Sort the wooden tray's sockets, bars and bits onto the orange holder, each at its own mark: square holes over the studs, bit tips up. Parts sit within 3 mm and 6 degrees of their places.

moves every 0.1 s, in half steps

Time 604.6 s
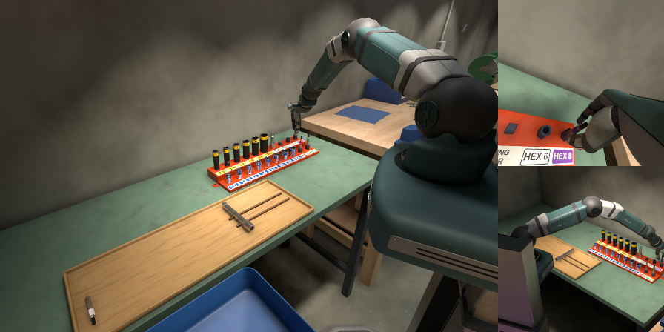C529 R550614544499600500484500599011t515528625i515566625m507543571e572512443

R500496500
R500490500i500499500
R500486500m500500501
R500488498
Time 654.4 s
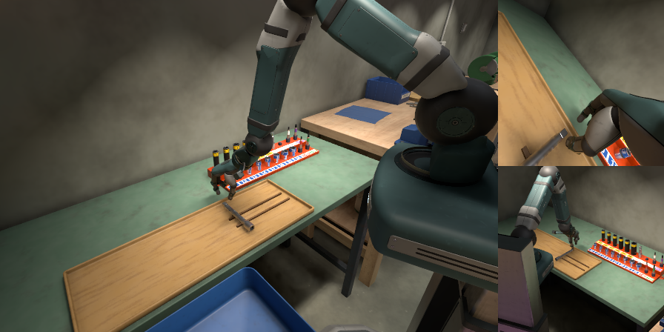C529 R476621428496600502416495554019t515523624i515570626m506543574e528486400

hold
hold
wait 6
R493506485500496500500t500503499i500496499
R485512471500492500500t500507499i500493499m500500498
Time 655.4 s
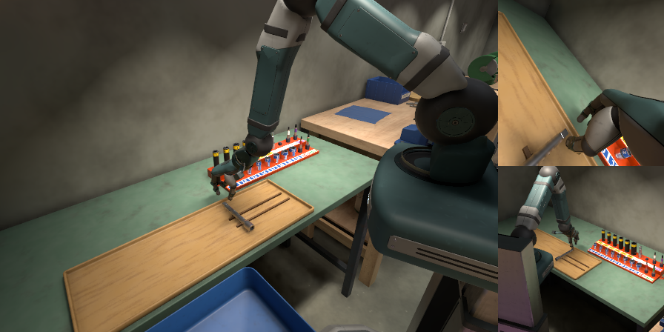C529 R476622426496600502415495553018t515524624i515570625m506543574e527487399

R482516465500490500500t500502500i500498500m500501500
R482516467500492500500t500499501i500502501m500500501
R486522474500494500500m500500501
R492524483
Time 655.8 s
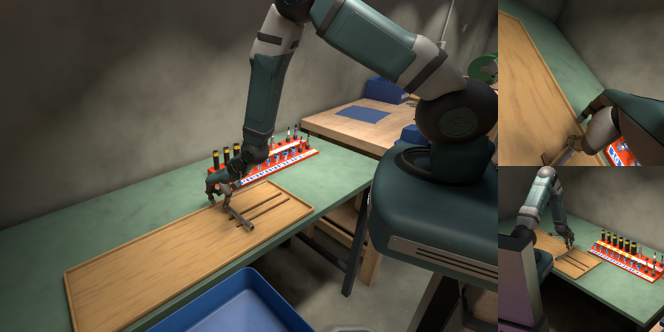C529 R472625420496600502412495548016t515525624i516569626m506543574e523490397

R501520496t500499500
R510510508500502502500
R520504516500506500500
R527502521500508500500
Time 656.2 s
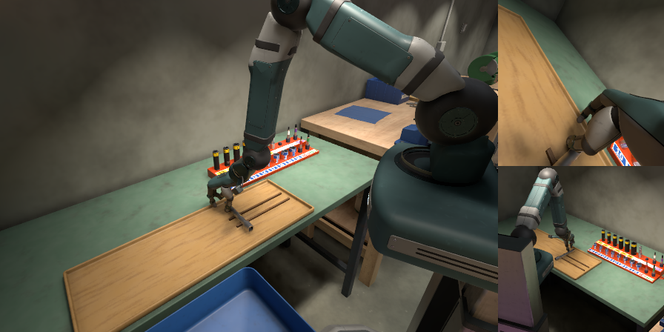C529 R474628421496600502413495549017t515525624i516569626m506543574e523492398

R527500521500508500500
R529500518500506500500
R528500516500506500500
R527500512500506500500
